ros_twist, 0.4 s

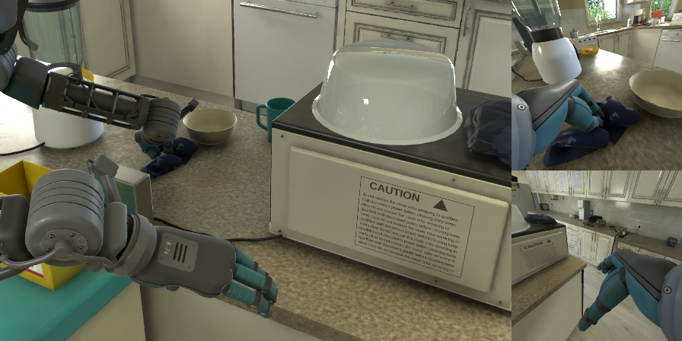R 560 -49 1182, -6 49 -87, 95 30 11, 96, tips 15 -12 123, 21 106 124, 4 106 125, -13 107 122. L 21 550 932, 4 44 -90, 97 -22 -7, 0, tips 14 -39 125, 22 -50 126, 3 -49 126, -11 -41 118. Camera 903 -564 1699, -43 75 -50, 87 50 0

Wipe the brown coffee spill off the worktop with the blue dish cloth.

right_twist: {linear: {x: 0.000, y: 0.000, z: 0.000}, angular: {x: 0.00, y: 0.00, z: 0.00}}
right_gripper: {position: 0.096}
right_thumb: {thumb_x: 0.000, thumb_y: 0.000, thumb_z: 0.000}
right_index: {index_x: 0.000, index_y: 0.000, index_z: 0.000}
right_middle: {middle_x: 0.000, middle_y: 0.000, middle_z: 0.000}
right_ring: {ring_x: 0.000, ring_y: 0.000, ring_z: 0.000}
left_twist: {linear: {x: -0.100, y: -0.009, z: 0.003}, angular: {x: 0.00, y: 0.00, z: 0.00}}
left_gripper: {position: 0.000}
left_thumb: {thumb_x: 0.000, thumb_y: 0.000, thumb_z: 0.000}
left_index: {index_x: 0.000, index_y: 0.000, index_z: 0.000}
left_middle: {middle_x: 0.000, middle_y: 0.000, middle_z: 0.000}
left_ring: {ring_x: 0.000, ring_y: 0.000, ring_z: 0.000}
